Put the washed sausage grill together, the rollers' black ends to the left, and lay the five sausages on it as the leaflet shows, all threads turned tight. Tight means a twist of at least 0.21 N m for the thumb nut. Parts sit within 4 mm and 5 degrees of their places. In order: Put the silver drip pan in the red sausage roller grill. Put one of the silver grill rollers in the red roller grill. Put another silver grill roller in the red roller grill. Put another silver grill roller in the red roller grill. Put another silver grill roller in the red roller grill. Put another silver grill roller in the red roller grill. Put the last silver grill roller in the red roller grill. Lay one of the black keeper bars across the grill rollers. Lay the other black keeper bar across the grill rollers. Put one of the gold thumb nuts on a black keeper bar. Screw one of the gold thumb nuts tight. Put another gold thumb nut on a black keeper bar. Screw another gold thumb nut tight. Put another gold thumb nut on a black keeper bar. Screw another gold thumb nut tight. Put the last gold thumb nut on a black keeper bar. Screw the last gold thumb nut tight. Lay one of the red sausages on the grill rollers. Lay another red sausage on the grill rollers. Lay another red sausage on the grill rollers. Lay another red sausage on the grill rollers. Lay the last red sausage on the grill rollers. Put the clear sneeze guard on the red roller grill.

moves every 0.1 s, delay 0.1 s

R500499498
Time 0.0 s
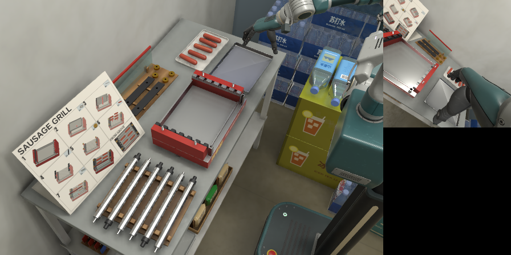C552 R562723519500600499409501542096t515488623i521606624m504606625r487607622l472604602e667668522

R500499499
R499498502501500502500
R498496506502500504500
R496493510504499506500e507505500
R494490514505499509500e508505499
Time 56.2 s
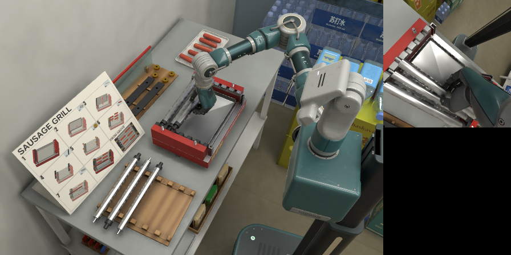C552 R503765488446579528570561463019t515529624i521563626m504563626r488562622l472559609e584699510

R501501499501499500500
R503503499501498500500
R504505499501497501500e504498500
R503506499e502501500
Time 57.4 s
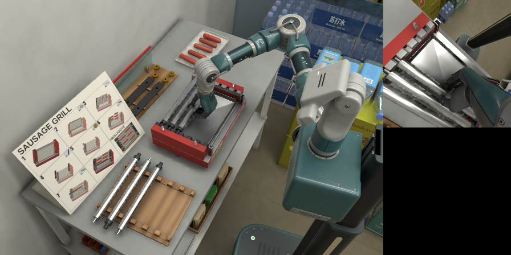C552 R504771488444578527571562466021t515528625i521564626m504564626r487563622l472559609e584700511

Rt500499499i500502499m500502499r500502500l500503500
Rt500498500i500502500m500502500r500503500l500503500
Rt500495500i500506500m500506500r500507500l500507500
Rt500495500r500507500l500511500
Rt500497500l501509500
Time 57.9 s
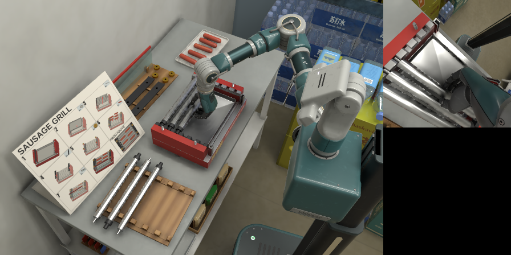C552 R504771488444578527571562466027t515525624i521567626m504567626r488567622l472563610e584700511

Rl500506500
Rt500501500i500500499m500500499r500500499
hold
hold
hold
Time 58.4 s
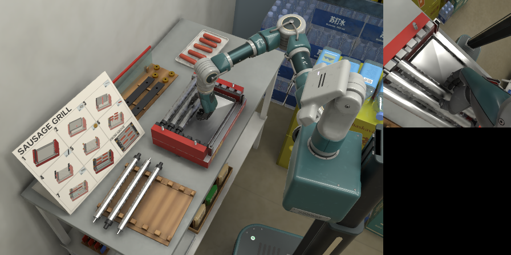C552 R504771488444578526571562466033t515523624i521571625m504571625r488571621l472573610e584700511

hold
hold
hold
R501499498
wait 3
R503496498
R505491495t500499500m500501500
R507480492500498499500
R505472487499493498500
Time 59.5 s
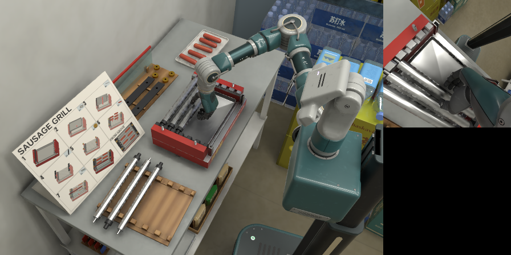C552 R506769487444578526571562466033t515523624i521571625m504571625r488571621l472573610e586699511

R497471480498482494500
R486475472498471491500
R477485463499461487500e452481488
R473494458500454485500e441480481
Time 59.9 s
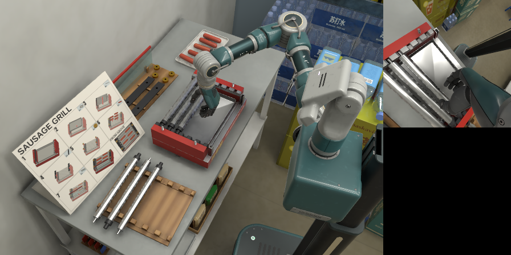C552 R505759479445583512581556482034t515522624i521571625m504572625r488571621l472573610e581695510

R471500454502451484500
R471501454505451485500
R471502453508451486500
R472503452510451488500
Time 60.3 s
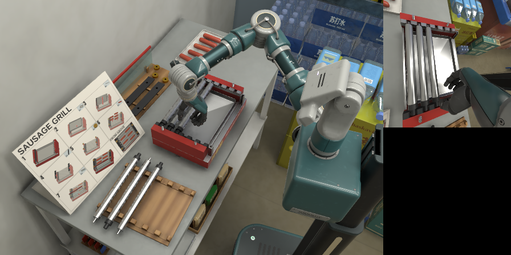C552 R494759461467593485584537540034t515522624i521571625m504572625r488571621l472573610e555689499

R472506451512451490500e444492451
R472508450514451492500
R472512450516451494500
R473516449516451497500
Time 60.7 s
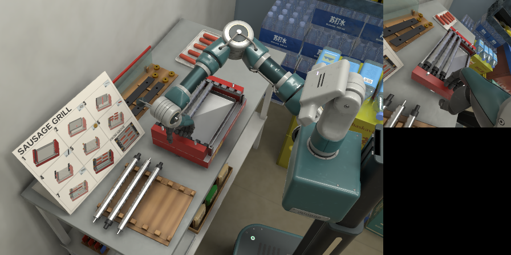C552 R483761442493599486542515590034t515522624i521571625m504572625r488571621l472573610e532685480

R474518450516451500500
R475519450516451503500
R476521450516451506500
R477522451515451508500e484516469
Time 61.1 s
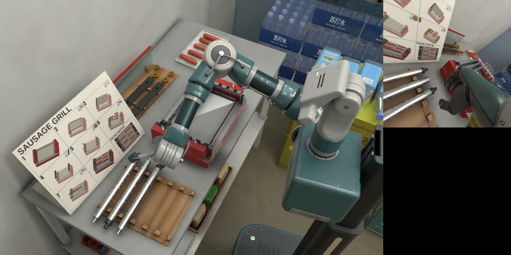C552 R473768423498600507475493597034t515522624i521571625m504572625r488571621l472573610e519686459

R478521453513452510500e488527485
R479520458510455511500e492533498
R484515467507465510500e495524500
R490510478504477508500
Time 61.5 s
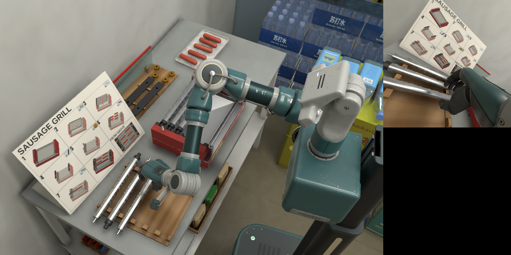C552 R462778402475595517421470553034t515522624i521571625m504572625r488571621l472573610e513697450

R496504489501488505500
hold
hold
hold
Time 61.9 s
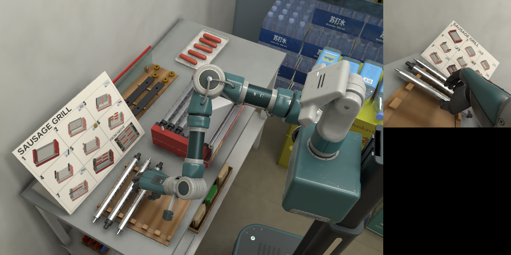C552 R460779398467593515415464539034t515522624i521571625m504572625r488571621l472573610e512698449

R500500500
R499502500
R498506501
R497512503
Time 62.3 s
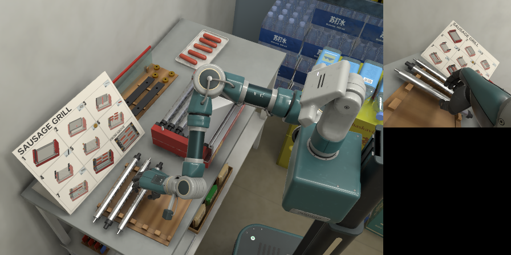C552 R460780398467593514415464540034t515522624i521571625m504572625r488571621l472573610e512698450

R495517504
R495519504
R495517503501500500500
R497512501
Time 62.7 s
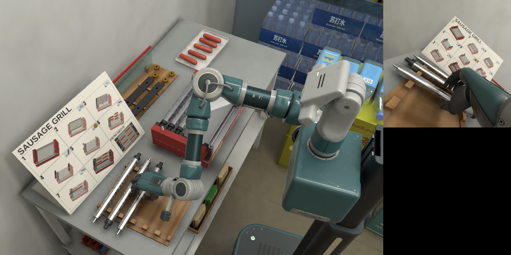C552 R458786400467593514415464540034t515522624i521571625m504572625r488571621l472573610e512702449

R498507500
R499504500
hold
hold
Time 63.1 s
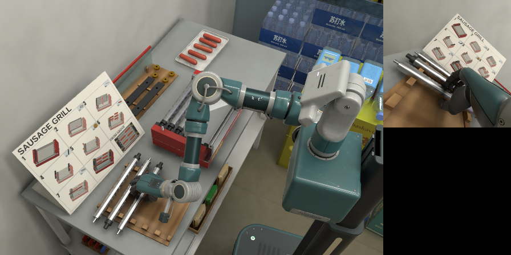C552 R457789400467593515415464539034t515522624i521571625m504572625r488571621l472573610e511704449

hold
Rt500505500i500496500m500495500r500495500l500495500
Rt500511500i500490500m500489500r500490500l500490500
Rt501503500i500499500m501500500r500496500l501496500
Rt501510498i500496499m500499499r500496500l501496500
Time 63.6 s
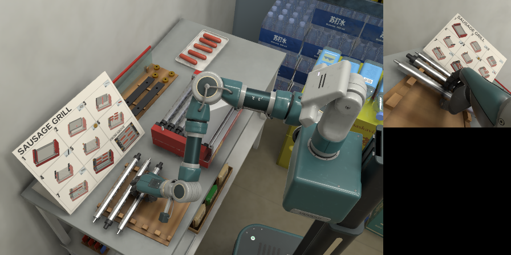C552 R457789400468594515415465539027t515525624i521567625m504567625r488567621l472569610e512704449

Rt502515495i500494498m500498498
Rt502519494i499491497m500495498
Rm500496499r500497499
Ri499491498m500496499r500496499l500499500
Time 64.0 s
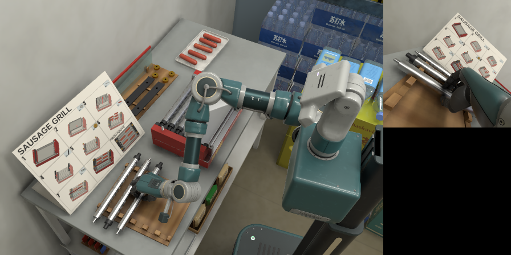C552 R456790401468593515415464539020t515530623i521565625m504566624r487565622l473565610e511705449

hold
hold
R501494499
R501487500499501500500
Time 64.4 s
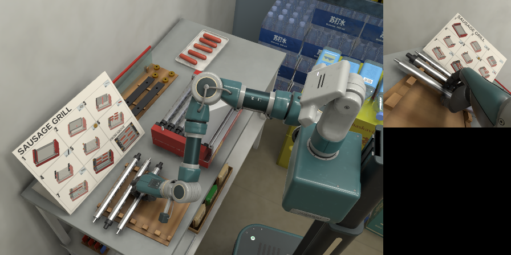C552 R456790401467593515415464539020t515530623i520565625m504566624r487565622l473564610e511705449

R503475502499504499500
R507466506499509498500
R512459513497518495500
R516459522495526493500
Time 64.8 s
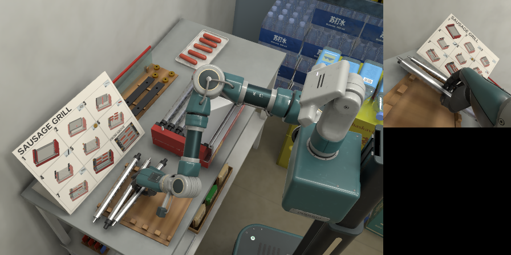C552 R458780403471594516418466547020t516530623i520565625m504565624r487564622l473564610e513699450

R519461527493531492500
R520466530492534492500t500516495
R520474531491535493500
R520482532490535494500
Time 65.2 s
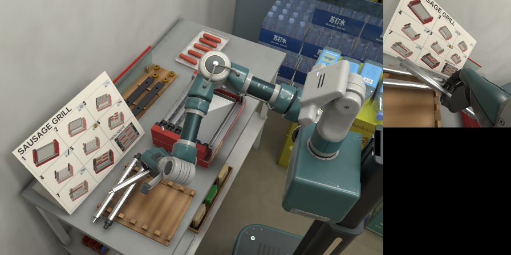C552 R466765414488598515443480580020t516531623i520565625m504565624r487564622l473564610e516692456

R520488533489535495500e511493520
R520492533489535496500e513485518
R520492532489535498500e516476516
R521493532489535499500t499516495e519480521
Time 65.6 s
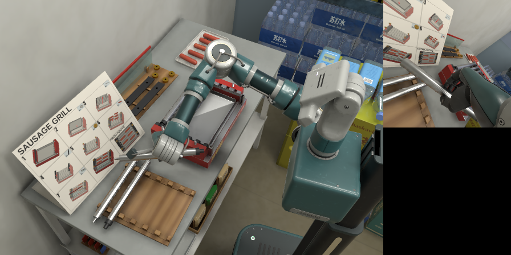C552 R474761427499600503486496599020t516531623i520565625m504565624r487564622l473564610e520689465

R522492532489536501500e522489528
R522493532489536502500
R522494532489535503500
R523494532489534504500
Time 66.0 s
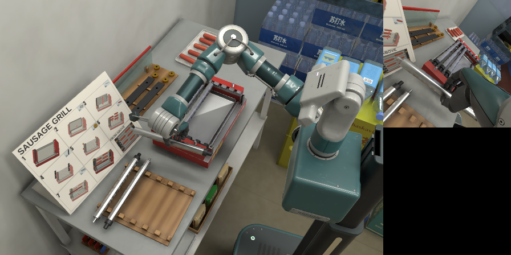C552 R483758441494599487540514590020t515531623i520565625m504565624r487564622l473564610e532685479

R524495531490534505500
R523496531491535506500
R523498530493535507500e539506532
R523499530494535509500e544505531
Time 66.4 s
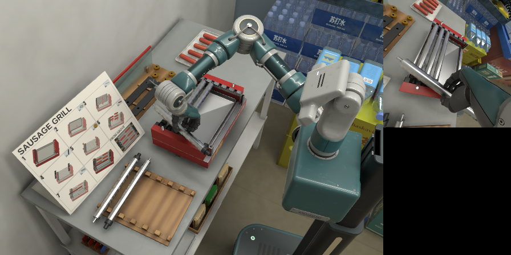C552 R490757452480596481572528564020t515531623i520566625m504565624r487564622l473564610e543687491

R524500529495534509500t498515495i500490497r501497499e545507528
R524500528496534510500
R524501528497534510500
R524501528498535511500
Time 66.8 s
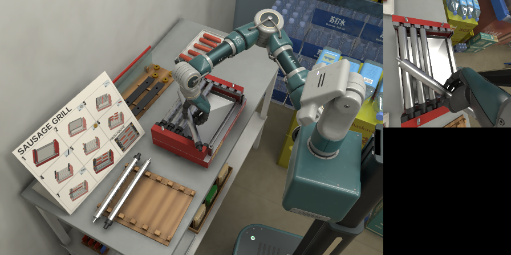C552 R500757466457590492588544516020t515531623i521565625m504566625r488564622l473564610e566690505

R523503528500535510500
R522505526501534510500
R520511523502531509500
R518516520502528508500
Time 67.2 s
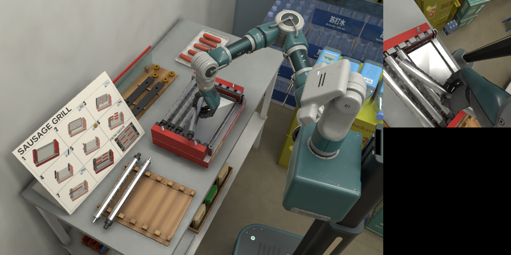C552 R507758477447584513581555480020t515531623i521565625m504566625r488564622l473564610e580695509

R513517514502519506500
R507514508502511504500
R503508502
hold
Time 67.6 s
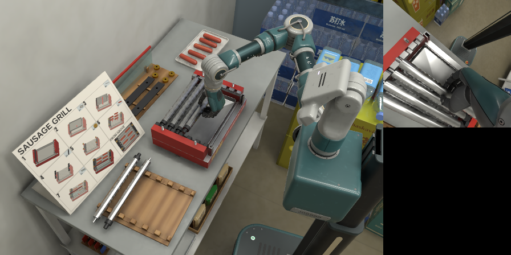C552 R511765484445579528570562463020t515531623i521565625m504566625r488564622l473564610e589700511

hold
R500499499500500500500
R500499499
hold
R501501499501499500500
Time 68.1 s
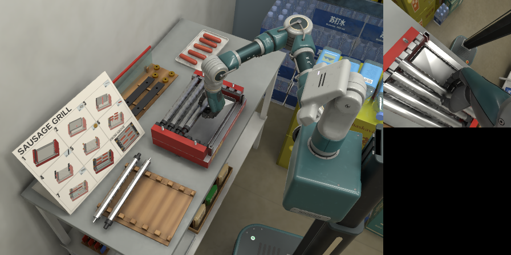C552 R511765484445579528570561463020t515531623i521565625m504566625r488565622l473564610e589701511

R502504499
R502507499501498499500
R501508500501498499500
R500509499
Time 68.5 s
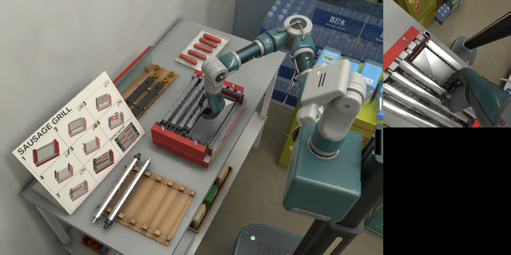C552 R511767484445579528570561464020t515531623i521565625m504566625r488564622l473564610e589701511

R501509499
R501506499
R501503499t499507498i500495498m500498499r500498499
Rt500499500i500499500m500499500r500499500
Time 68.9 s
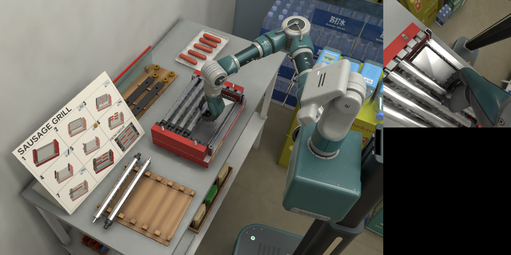C552 R511771484445579528571561466020t515531623i521565625m504566625r488565622l473564610e588702511

Ri500501500m500501500r500501500l500501500
Rt500499500i500502500m500502500r500502500l500502500
Rt500499500i500502500m500503500r500503500l500503500
Rt500498500i500503500m500503500r500503500l500504500
R501500499t500497500m500502500r500503500
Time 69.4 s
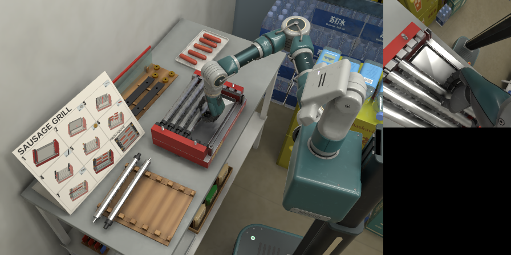C552 R511771484445579528571561466025t515528624i521568625m504568625r488567622l473566610e588702511

Rt500497500r500504500l500504500
Rt500497500i500501500m500501500l500506500
hold
Rt500498500
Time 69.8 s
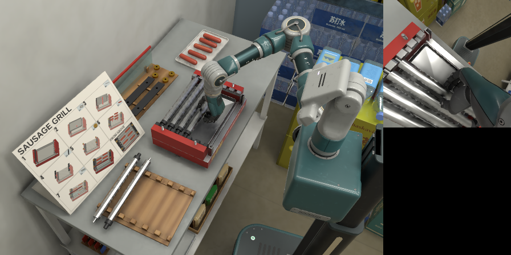C552 R511771484445579528571561466030t514525624i521570625m504570625r488571622l473572610e588702511

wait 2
Rt501499501
hold
R501499498
R503496497
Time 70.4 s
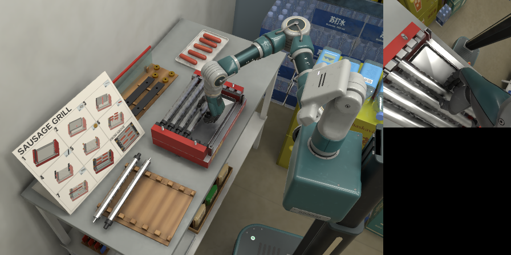C552 R511771484445579528571561466032t515523624i521570625m504570625r488572622l473574610e588702511

R505491496t500499500i500501500m500501500
R506480492
R503472487499500499500
R491470477499500498500
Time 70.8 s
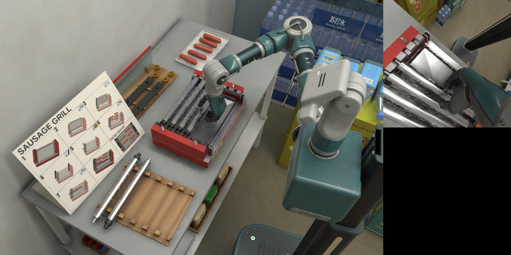C552 R513768483445579528571561465034t515522624i521571625m504571625r488572622l473574610e590702511

R478475468498499497500e463479493
R467484459498499496500e447477488
R461493454498500496500e440480483
R460499452498500496500e438486478
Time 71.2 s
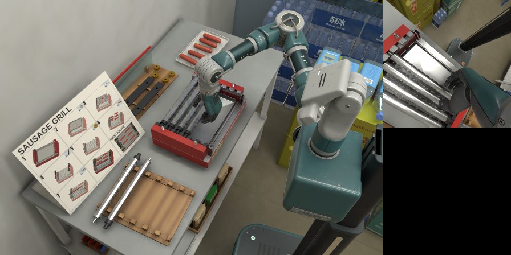C552 R504758469449582525574557464034t515522624i521571625m504571625r488572622l473574610e570692507

R460501452498499496500
R461503452497499496500
R460506452497500496500
R460511452497500497500
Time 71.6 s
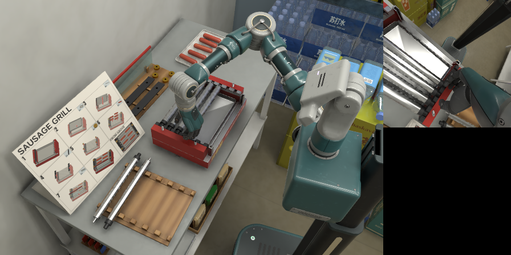C552 R488759449455586522578551463034t515522624i521571625m504571625r488572622l473574610e546690494

R460516452498499497500
R460520452498499496500
R460522452498499496500e455517452
R460523452497499496500e459519448
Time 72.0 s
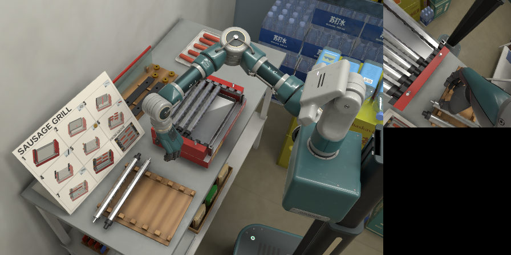C552 R474765433459589520581545462034t515522624i521571625m504571625r488572622l473574610e531694482

R460523453497499497500
R461522454498499497500
R464521457498499497500
R473516466498500498500
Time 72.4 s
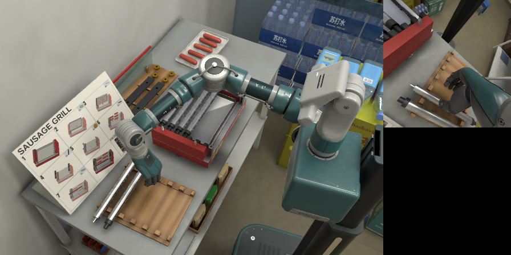C552 R456775411466593516584538461034t515522624i521571625m504571625r488572622l473574610e513705453

R482511478499500499500
R492504491
hold
hold
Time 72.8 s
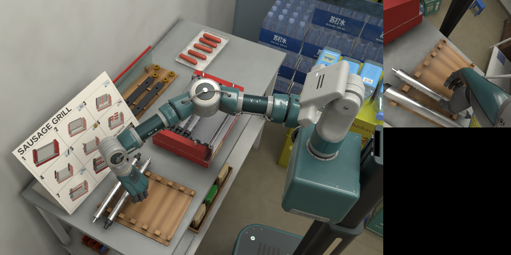C552 R449779403468594514585535461034t515522624i521571625m504571625r488572622l473574610e510709443

hold
R500500500
hold
R501500499
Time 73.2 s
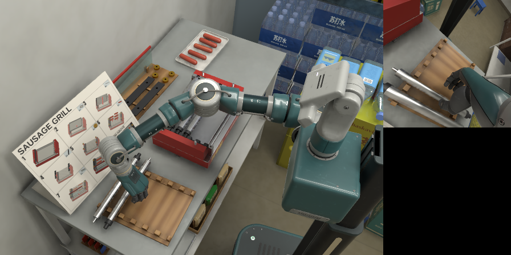C552 R449779403467593515585536461034t515522624i521571625m504571625r488572622l473574610e510709444

R500502500e499507498
R498505501
R496511502
R494516503e498521490
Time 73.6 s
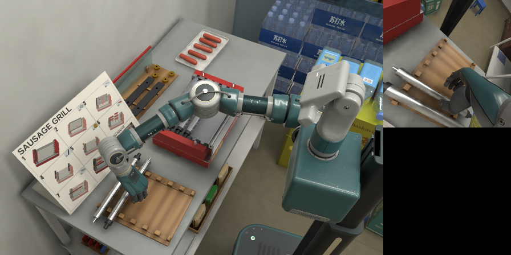C552 R448781403467593514585536460034t515522624i521571625m504571625r488572622l473574610e510712443

R493519504e498525488
R495518504e498522488
R497512502501500500500e500515489
R499508500
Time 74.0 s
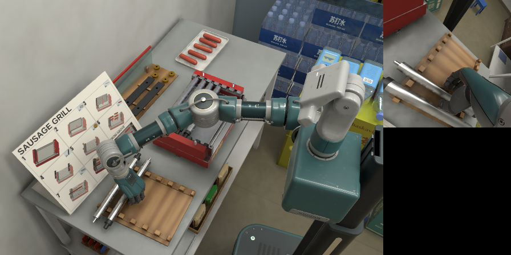C552 R446787405467593514585536460034t515522624i521571625m504571625r488572622l473574610e510719440

R500504500
R500501500
hold
hold
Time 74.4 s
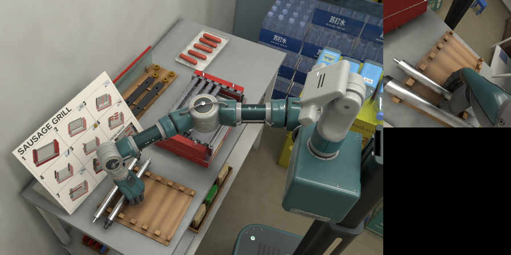C552 R445789405468593515585536461034t515522624i521571625m504571625r488572622l473574610e510721438

Rt500506500i500495500m500495500r500494500l500496500
Rt500511500i500490500m500490500r500489500l500490500
Rt500504499i500499500m501500500r500496500l500495500
Rt501509498i500496499m500499500r500498499l500495499
Rt501515495i500494498m500498499r500496499
